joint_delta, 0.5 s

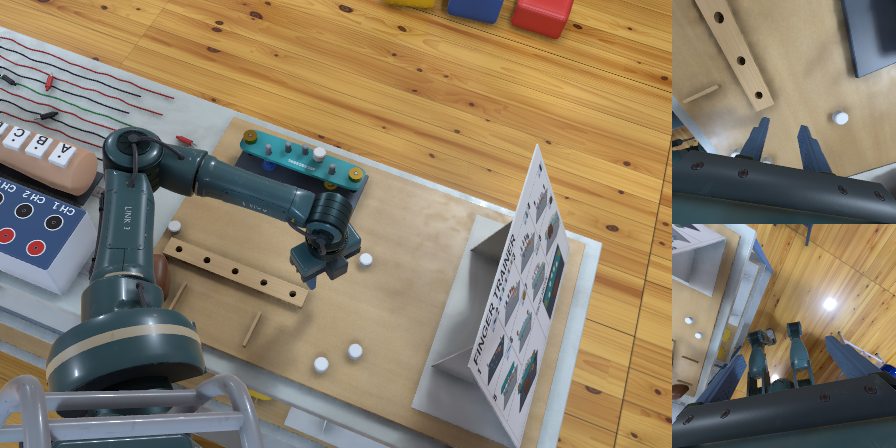R joints 118 37 -88 118 -61 96 -98, 335 -109 328, 0 0 -100, 0 -100 0, 110. L joints 50 80 -61 115 -101 84 -42, 370 384 91, 1 1 -100, 97 24 2, 40. Torso joints 357. Base. Camera 150 -115 1217, 21 45 -87, 95 -31 7

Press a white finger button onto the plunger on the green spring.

R500500500501499499500500 L491375460631414550735500 B500500500
